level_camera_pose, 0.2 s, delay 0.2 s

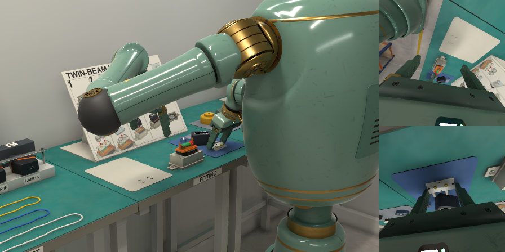R 91 586 1646, -33 90 29, -66 0 -76, 61. L -106 435 1340, 19 93 30, -84 0 54, 99. Base. Camera 605, 0 31 95, 100 0 0
R523646662467590529434500424061 L474609585519593530416500554099 B500500500

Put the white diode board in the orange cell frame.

R521637659470592525435500424057
